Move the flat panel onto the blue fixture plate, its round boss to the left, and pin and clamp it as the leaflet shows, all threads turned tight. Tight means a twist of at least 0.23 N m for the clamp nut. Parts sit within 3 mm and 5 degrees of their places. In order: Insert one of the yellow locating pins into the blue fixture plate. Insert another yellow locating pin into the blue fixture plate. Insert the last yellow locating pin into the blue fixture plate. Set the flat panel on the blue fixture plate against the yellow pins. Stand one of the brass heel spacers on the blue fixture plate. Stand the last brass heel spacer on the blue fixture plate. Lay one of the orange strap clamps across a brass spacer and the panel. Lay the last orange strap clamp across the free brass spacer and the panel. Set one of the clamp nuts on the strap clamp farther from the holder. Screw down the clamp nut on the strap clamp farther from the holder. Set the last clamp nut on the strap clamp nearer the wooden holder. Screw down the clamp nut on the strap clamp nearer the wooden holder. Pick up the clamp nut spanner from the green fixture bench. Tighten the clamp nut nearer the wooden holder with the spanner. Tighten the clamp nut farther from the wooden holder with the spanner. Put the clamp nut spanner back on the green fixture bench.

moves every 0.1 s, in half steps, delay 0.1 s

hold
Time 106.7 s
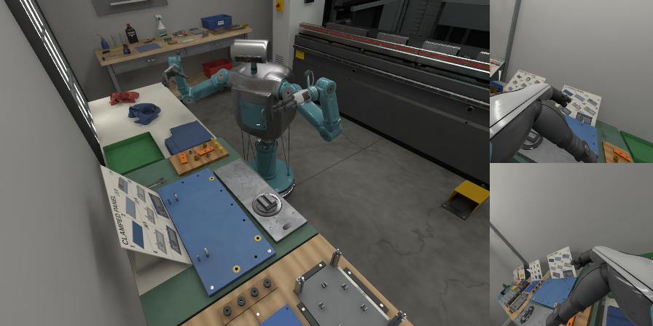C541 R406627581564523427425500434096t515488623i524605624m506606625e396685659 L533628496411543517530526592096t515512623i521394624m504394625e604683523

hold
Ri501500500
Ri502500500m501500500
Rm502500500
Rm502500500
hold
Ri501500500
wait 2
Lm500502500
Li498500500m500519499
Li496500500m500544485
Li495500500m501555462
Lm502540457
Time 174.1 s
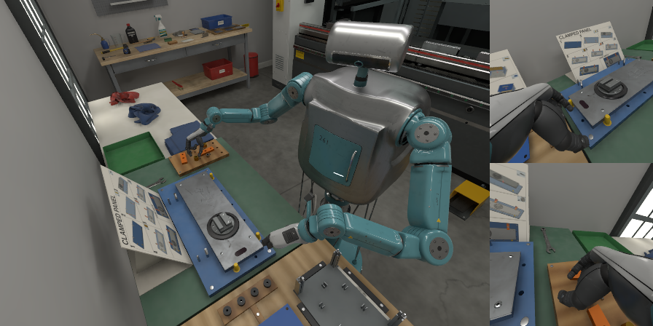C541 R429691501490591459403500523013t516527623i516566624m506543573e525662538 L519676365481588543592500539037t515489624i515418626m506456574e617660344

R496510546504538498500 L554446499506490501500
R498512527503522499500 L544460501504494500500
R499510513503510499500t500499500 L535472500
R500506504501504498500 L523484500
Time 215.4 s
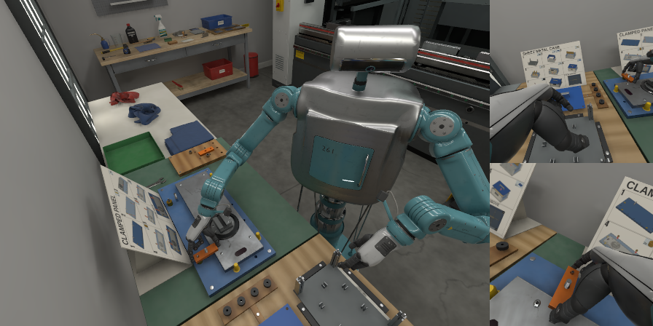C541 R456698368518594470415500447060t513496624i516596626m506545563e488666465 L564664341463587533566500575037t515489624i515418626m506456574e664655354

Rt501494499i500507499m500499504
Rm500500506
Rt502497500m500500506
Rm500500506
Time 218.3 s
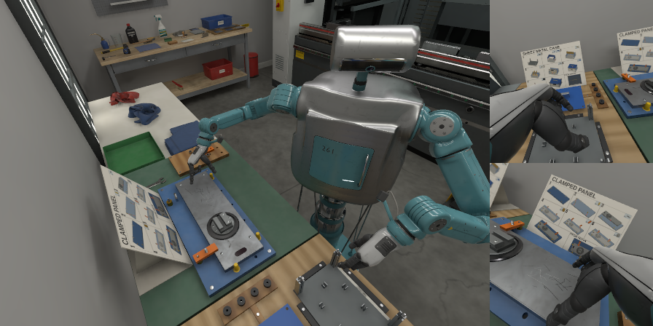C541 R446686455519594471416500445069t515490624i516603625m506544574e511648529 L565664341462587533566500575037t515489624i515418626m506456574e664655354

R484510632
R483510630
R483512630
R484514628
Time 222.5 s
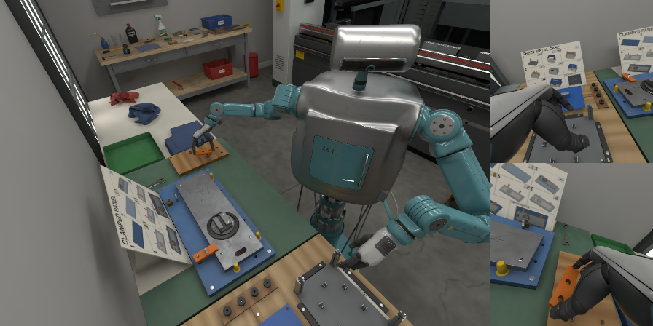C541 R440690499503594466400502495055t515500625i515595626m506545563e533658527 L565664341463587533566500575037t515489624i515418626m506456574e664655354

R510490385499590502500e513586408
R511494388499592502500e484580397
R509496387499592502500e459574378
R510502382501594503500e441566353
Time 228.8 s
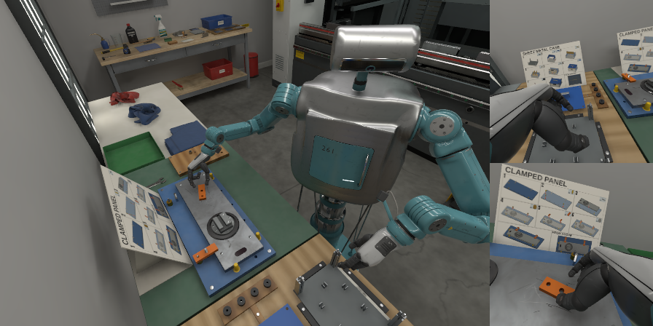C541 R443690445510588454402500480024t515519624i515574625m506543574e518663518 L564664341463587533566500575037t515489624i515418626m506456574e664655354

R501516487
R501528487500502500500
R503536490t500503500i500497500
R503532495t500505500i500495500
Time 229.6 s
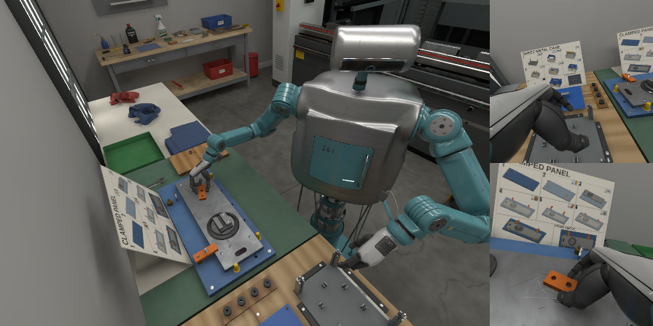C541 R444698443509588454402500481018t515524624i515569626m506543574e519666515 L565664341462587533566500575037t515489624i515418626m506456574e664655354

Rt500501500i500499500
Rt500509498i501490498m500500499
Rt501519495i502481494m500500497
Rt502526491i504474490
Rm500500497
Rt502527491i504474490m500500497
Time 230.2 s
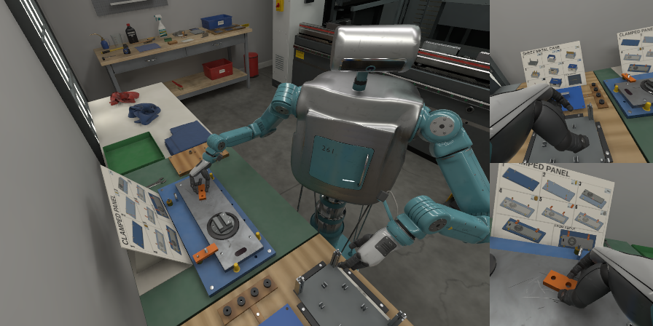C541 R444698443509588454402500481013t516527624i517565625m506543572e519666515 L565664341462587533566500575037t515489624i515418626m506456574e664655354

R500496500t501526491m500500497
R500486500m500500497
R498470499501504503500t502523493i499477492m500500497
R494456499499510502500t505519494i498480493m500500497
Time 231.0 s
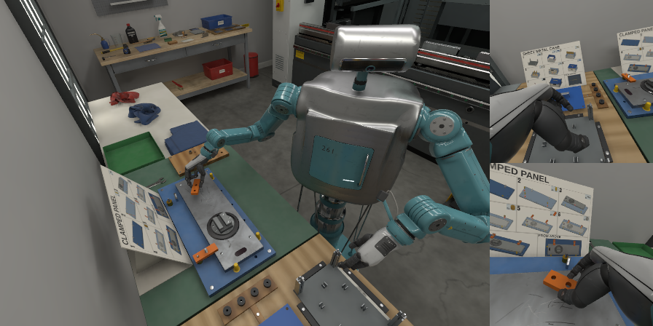C541 R437689443496588453400500508013t517527624i516566626m506544564e517669511 L564664341463587533566500575037t515489624i515418626m506456574e664655354

R438486503499590502500m500501499
R436492502499590502500e454524386
R439496501500582500500e448508397
R445500502500566500500
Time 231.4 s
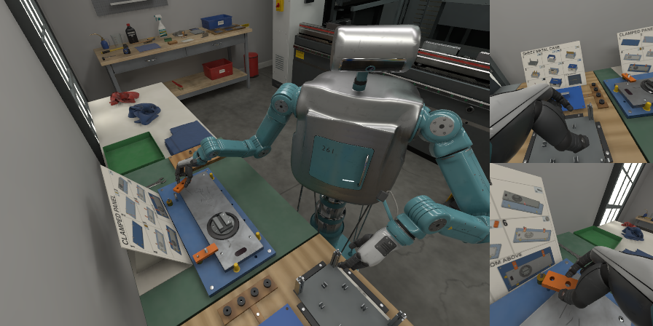C541 R423687444469588463424501565013t515527624i520566626m506545563e511677489 L565664341463587533566500575037t515489624i515418626m506456574e664655354

R458504500502546501500
R474508501502526501500
R486506501502512501500t506526491
hold
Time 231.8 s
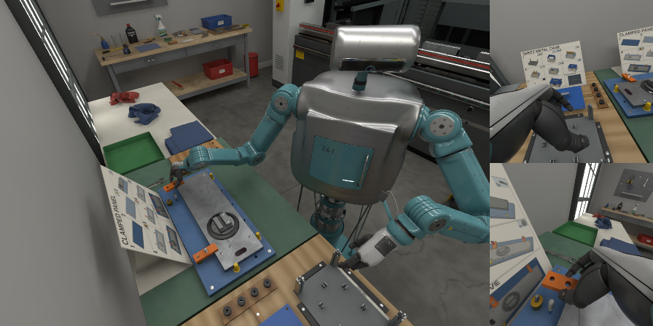C541 R415688445460588474447501584013t515527624i520566626m506545563e503676476 L564664341463587533566500575037t515489624i515418626m506456574e664655354

hold
R500500500500500500500
hold
hold
hold
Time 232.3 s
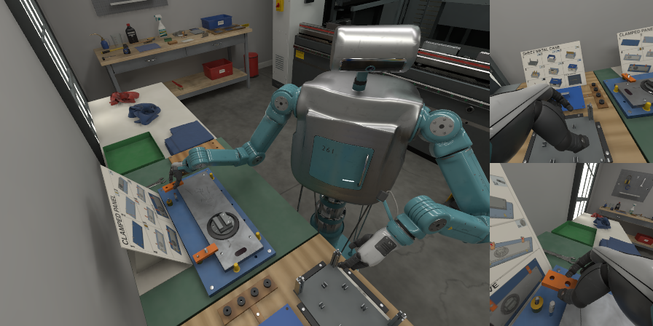C541 R414688445459588475447500585013t517527624i520566626m506545563e503675475 L564664341463587533566500575037t515489624i515418626m506456574e664655354

R503500490
R506500478499504497500t506526491
R507502465500512493500
R507502457500516488500
R504506465502512489500
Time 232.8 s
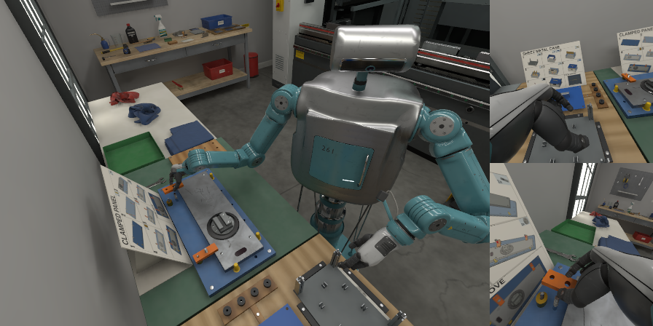C541 R415689441460589476451502587013t519527624i520566626m506545563e502675470 L565664341463587533566500575037t515489624i515418626m506456574e664655354

R502512480501508494500
R501516494
R501514498
hold
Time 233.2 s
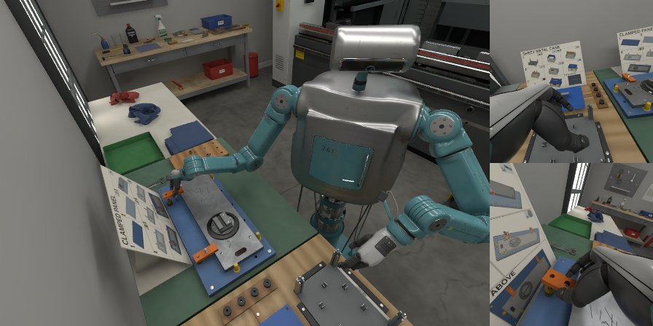C541 R416691436463591479457503590013t520527624i520566626m506545563e500674464 L564664341463587533566500575037t515489624i515418626m506456574e664655354

R501502498
hold
hold
R500506500
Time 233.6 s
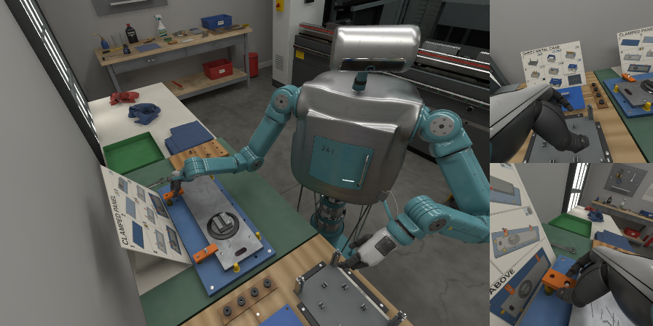C541 R416692437463591479457503590013t520527624i520566626m506545563e500674464 L564664341463587533566500575037t515489624i515418626m506456574e664655354

R500514500
R501520498
R501524498
R501520498
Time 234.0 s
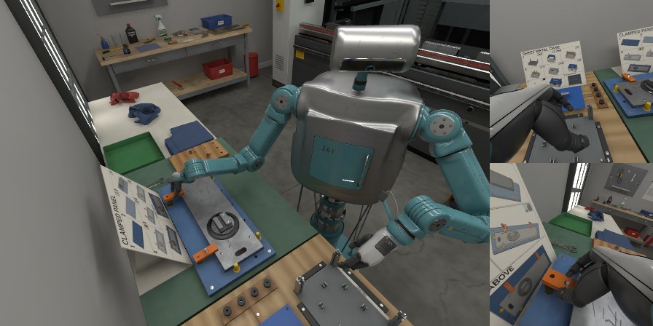C541 R416695437463591479457503590013t519527624i520566626m506545563e501675464 L564664341463587533566500575037t515489624i515418626m506456574e664655354

R498516499498500499500
hold
R501502498
hold
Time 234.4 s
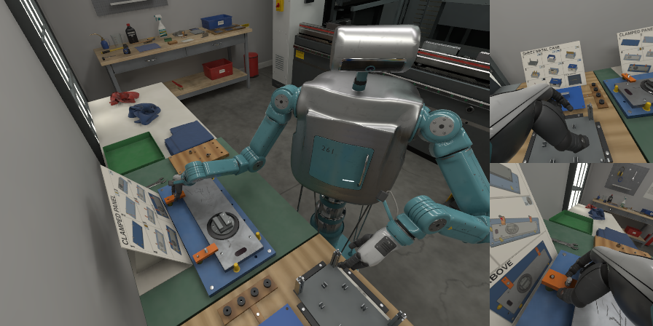C541 R416698437464591478456504590013t519527624i520566626m506545563e502675464 L564664341463587533566500575037t515489624i515418626m506456574e664655354

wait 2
R500500500t505524492i498479492
Rt503512498i497491498m500497510
Rt500491503i499515503m499506540
Rt499471501i504528501m499540558
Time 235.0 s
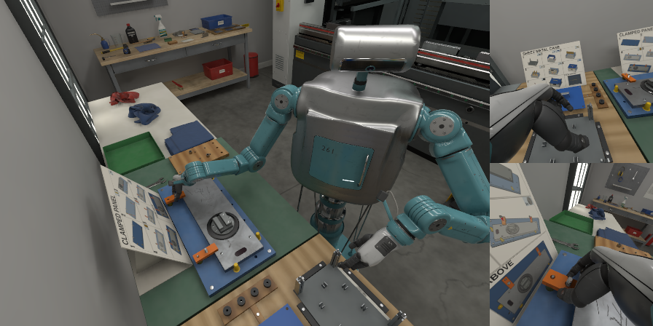C541 R416698436463590478456504590013t518527624i516567626m506543565e502675464 L564664341463587533566500575037t515489624i515418626m506456574e664655354

Rt497463499i504531499m500556549
Ri505522497m501550522
Rt498484497i504514497m501539509
R496520502m500528501
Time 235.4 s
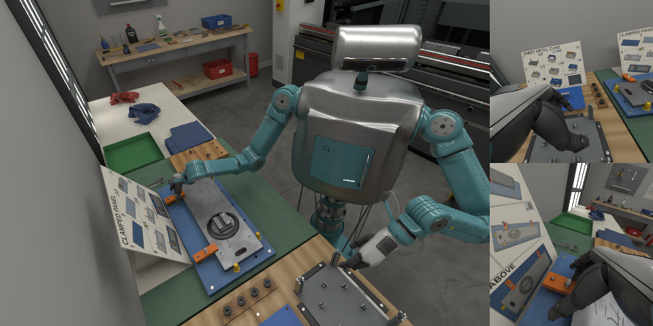C541 R416696436463590478456504590080t516494625i521599626m506578624e502675464 L565664341462586533566500575037t515489624i515418626m506456574e664655354

Rm500511499
hold
R500490500m500501500
R498482499t500505501i500499500m500498500e491496504
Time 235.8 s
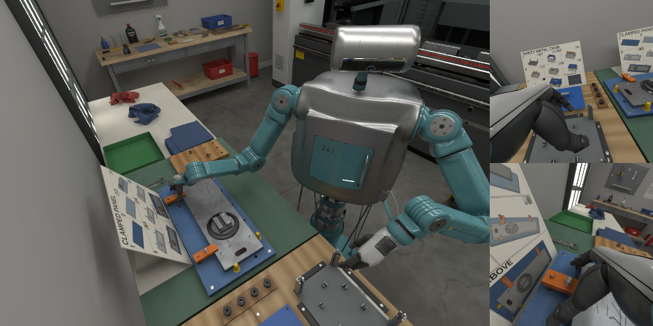C541 R416698436464591478457504590096t515488623i523604625m506607625e502675464 L565664341462587533566500575037t515489624i515418626m506456574e664655354

R500466500t500510502i500494501m500493500
R502452501500498500500t500515501i501489500m500488500
R506448522499492502500t500514500i501493499m500488500
R514456548500484504500t500511500m500488500
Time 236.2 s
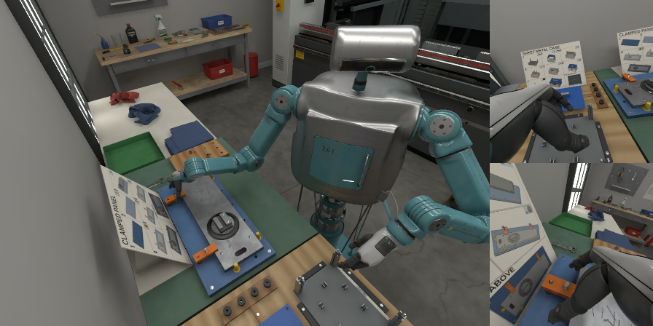C541 R416690437464590478455504589080t515501625i524593627m506597625e500674466 L565664341462587533566500575037t515489624i515418626m506456574e664655354

R527474584494474510500t500511500i500494499m500488500
R538488611486462520500t500514500i500489500m500488500e588524638
R545500632482450522500t500513500i500488500m500488500e621510665
R546504637482444522500t500510500i500488500m500488500e631480667
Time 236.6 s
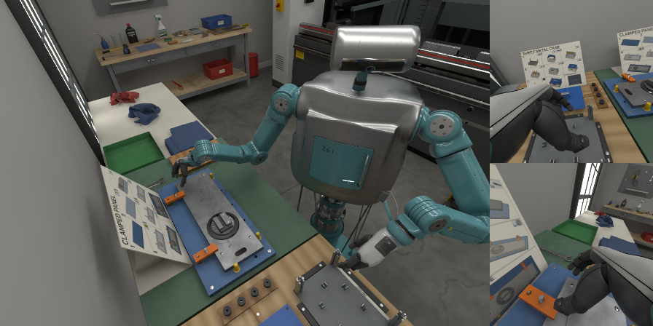C541 R421686452462586467440504580057t515513624i524586626m506584625e509678483 L564664341462587533566500575037t515489624i515418626m506456574e664655354

R544506638497440510500t500509500i500488500m500488500e604444665
R540506633517438494500t500502500i500489500m500495500e560410657
R536508624542440483500t500502500i500494500m500495500e520390635
R535514616560444477500t500502499m500498499
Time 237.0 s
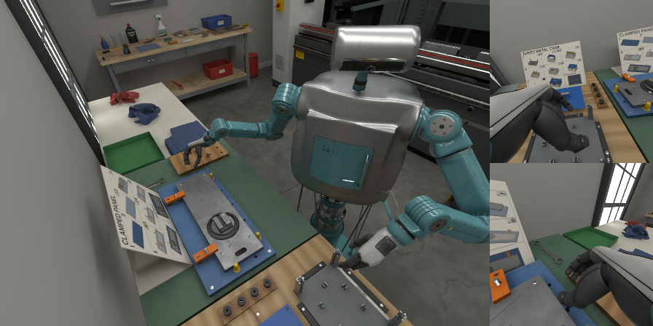C541 R431686479475584452412501547031t515524625i524571626m506571625e530667517 L565664341462587533566500575037t515489624i515418626m506456574e664655354

R535518605564452482500t500499500i500499500m500499500e502414571
R534522592556460489500t500501500i500498500m500499500e515454534
R528524575541470494500t501509498i499494499m500496499e525492508
R521526562527478498500t500502500i500499500m500499500e528508496
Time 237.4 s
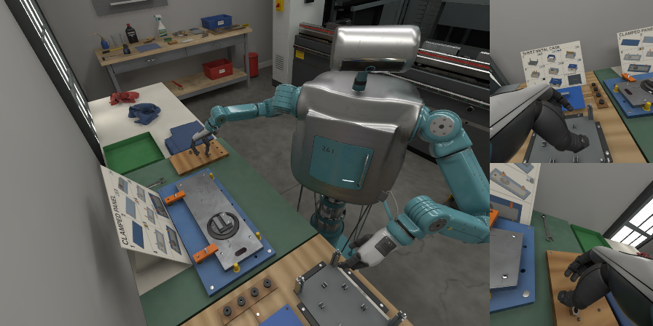C541 R439690503498599486401500513029t515524624i524568626m506569625e532650533 L565664341463587533566500575037t515489624i515418626m506456574e664655354

R515524541515486498500i500501500e523508497
R509518524507492500500
R505512512
hold
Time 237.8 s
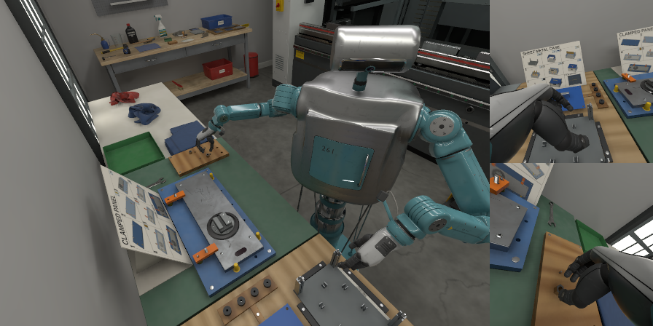C541 R442695513500600499400500501025t515527624i524567625m506567625e536651533 L565664341463587533566500575037t515489624i515418626m506456574e664656354

hold
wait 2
R499508497501502498500
R499518497
R498528499500502500500
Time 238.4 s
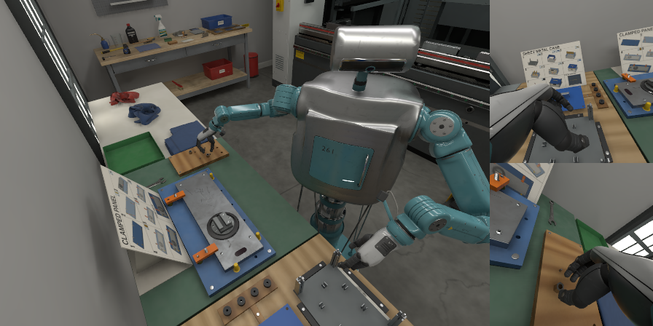C541 R442697513501600500400501502026t515527624i524567625m506568625e536652532 L565664341462587533566500575037t515489624i515418626m506456574e664656354

R500532500t500502500i500497500m500498500
R502526501t500504500i500495500m500495500
R500516500t500504500i500495500
R500508500t500504500i500495500m500495500
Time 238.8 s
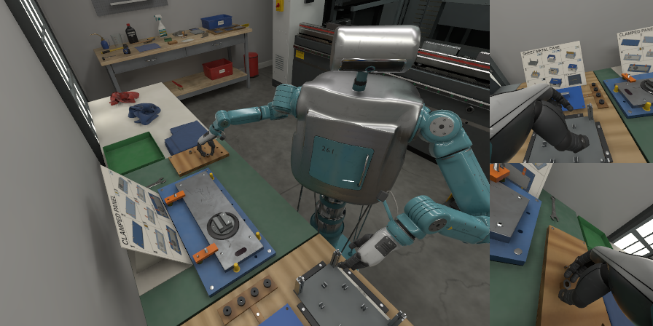C541 R442702513500600500400500502022t515528624i524564625m506566625e537654531 L565664341463587533566500575037t515489624i515418626m506456574e664656354

Rt500504500i500495500m500495500
Rt500504500i500494500m500495500
Rt500499500i500496500m501500500
Rt500507498i499497499m500498499
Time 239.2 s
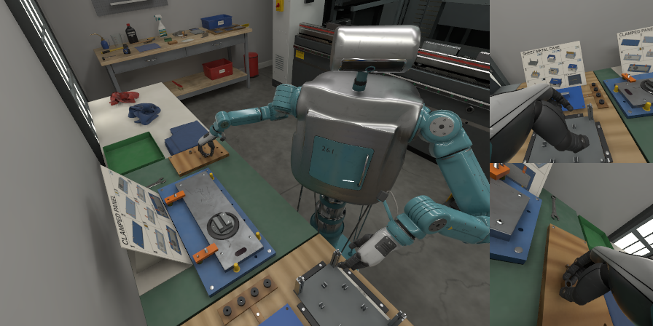C541 R442703513500600500400500502013t515532625i524559626m506560626e537654531 L565664341463587533566500575037t515489624i515418626m506456574e664655354

Rt501515495i498495497m500494497
Rt502517494i499494497m499492496
Rt501511496i499496498m499493496
Rt501511497i499495499m499492497
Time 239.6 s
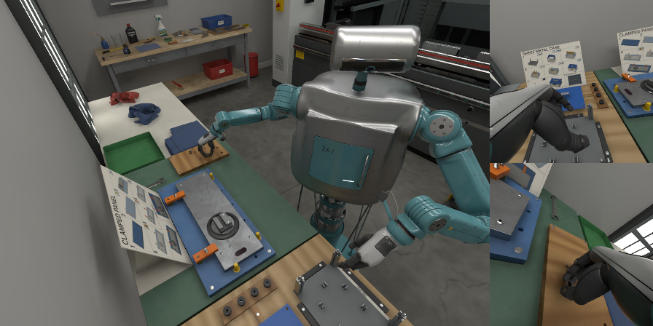C541 R442703513500600500400500502009t516535623i523557625m506560625e537654531 L565664341463587533566500575037t515489624i515418626m506456574e664656354

R500494500t500511497m500492497
R500482500
R501468494500498500500
R502458485500496500500
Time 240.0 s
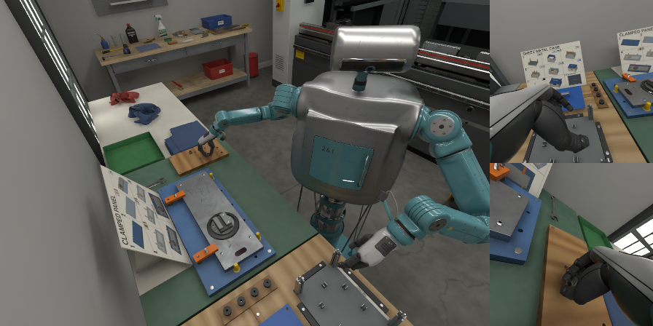C541 R442701513500600500400500502009t516535624i523556625m506560625e537653531 L564664341463587533566500575037t515489624i515418626m506456574e664656354

R503456460497490501500
R504460428494482499500
R506468396488474497500
R507476379480466498500
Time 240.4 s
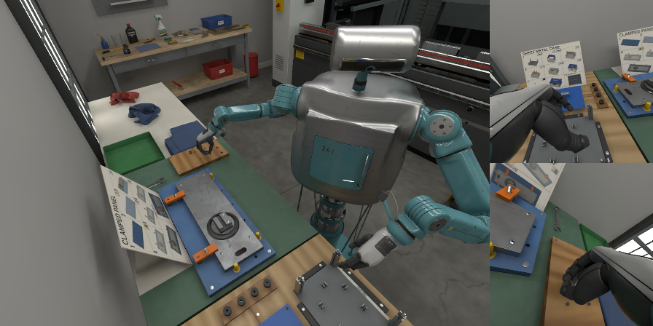C541 R443693505500600498400500495009t516534624i523556625m506560625e535651532 L565664341462587533566500575037t515489624i515418626m506456574e664656354

R510482371475460495500t499512496
R509484368470454492500t499514495i499494498m500491496
R507486367468452488500t500516494i499494497
R505490366469450486500t500517494i499493497m499490495
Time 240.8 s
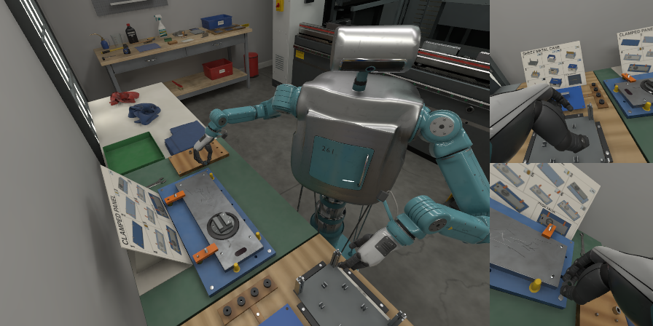C541 R445689478507598483405501468009t516535624i523556625m506560625e526652531 L565664341463587533566500575037t515489624i515418626m506456574e664656354

R504492365475448487500
R505492363483446490500i499494498
R507492360491444495500
R508492358499444502500
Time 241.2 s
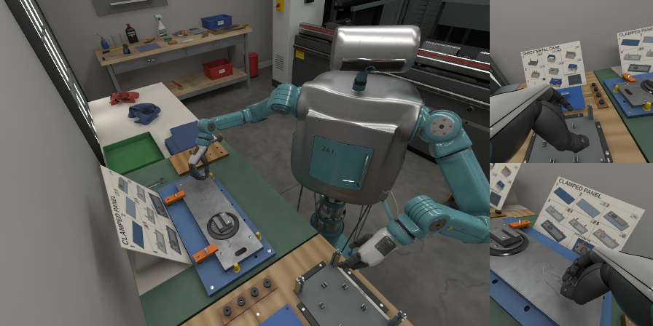C541 R447686449525593472424501435008t516535624i524555625m506560625e508652524 L565664341463587533566500575037t515489624i515418626m506456574e664656354

R508492361506446510500
R512494367509450520500
R511496376511454525500
R510498385510458527500
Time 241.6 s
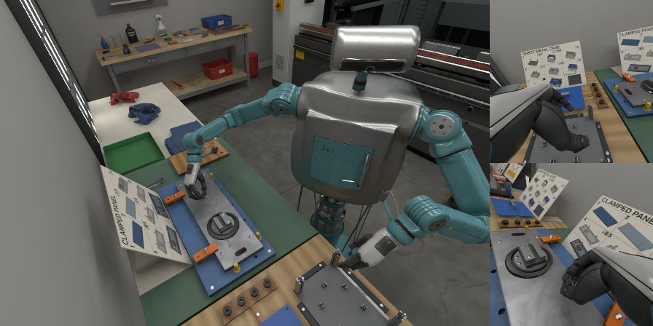C541 R450685421528595487455501411008t516535624i524555625m505560625e485646510 L564664341463587533566500575037t515489624i515418626m506456574e663655354

R509498391507462527500e463516399
R510500385504464528500e486548382
R516500372503462530500e493546368
R515502374502464527500
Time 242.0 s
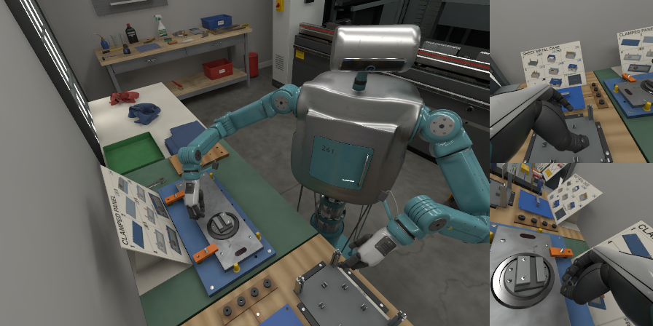C541 R451685398511599499482501402008t516535624i524555625m505560625e475647488 L564664341463587533566500575037t515489624i515418626m506456574e664655354

R512504386499470521500
R509508407499476513500
R508510428498484508500
R505512449497490505500
